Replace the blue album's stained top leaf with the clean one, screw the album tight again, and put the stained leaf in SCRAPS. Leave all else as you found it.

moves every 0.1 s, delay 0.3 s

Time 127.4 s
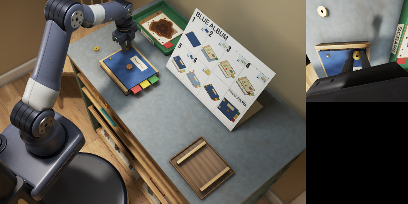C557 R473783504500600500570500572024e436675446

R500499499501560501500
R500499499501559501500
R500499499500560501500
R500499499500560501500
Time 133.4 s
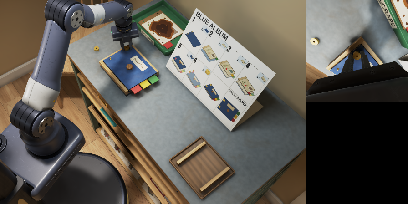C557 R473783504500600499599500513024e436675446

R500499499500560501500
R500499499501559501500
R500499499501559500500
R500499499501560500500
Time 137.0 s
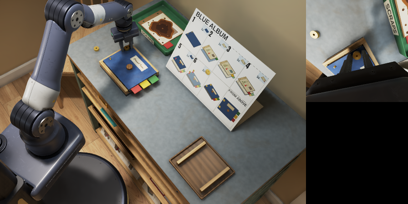C557 R473783504500600500587500549032e436675446

R500500499499440499500
R500500499500440500500
R499499499500441500500
R500499499500445500481
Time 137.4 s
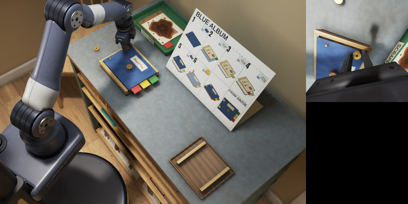C557 R473783504500600500516500599032e436675446

R500499499500466500500
R500499499500487500500
hold
hold
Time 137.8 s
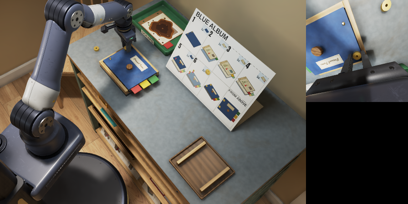C557 R473783504500600500439500579024e436675446

hold
R500499499500524500500
R500499499500547500500
R500499499501555500500
R500499499501555500500
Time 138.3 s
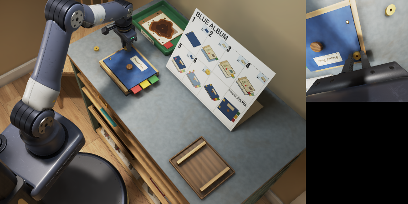C557 R473783504500600500435500576023e437675446

R500499499500556500500
R500499499501556501500
R499499499501556501500
R499499499500556500500
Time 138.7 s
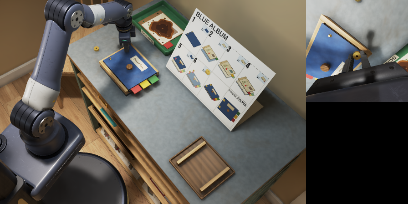C557 R473783504500600500505500600023e436675446

R500499499500556500500
R500499499501555501500
R500499499501555501500
R500499499500556501500
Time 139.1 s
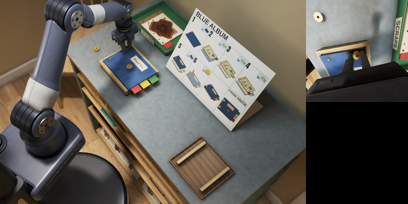C557 R473783504500600500578500562023e436675446

R500499499500556501500
R499499499500555500500
R499499499501545500500
R500499499501535500500
